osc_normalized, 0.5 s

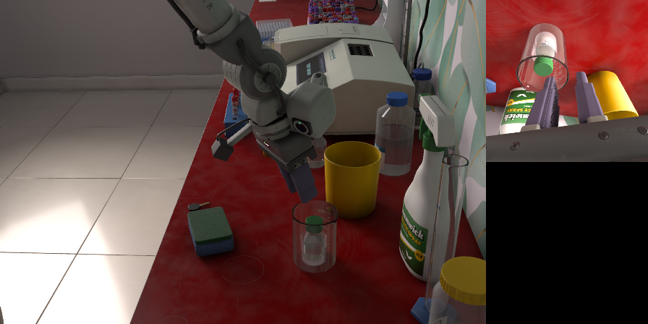R 622 -100 125, 32 -7 -95, 22 98 0, 25. Camera 94 -654 594, 53 70 -48, 78 -62 -6

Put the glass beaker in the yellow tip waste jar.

[0.009, 0.000, -0.153, 0.000, 0.000, 0.000, 0.47]
